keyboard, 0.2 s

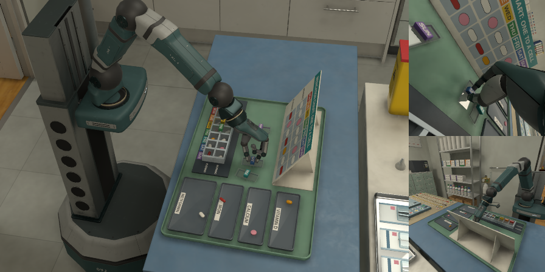R 113 1248 1158, -7 95 -30, 98 0 -21, 3, tips 15 31 124, 17 56 126, 6 44 71. Base. Camera 1275, -2 70 71, 100 3 0

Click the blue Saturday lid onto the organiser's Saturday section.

> r7 x3 middle 0 0 -1
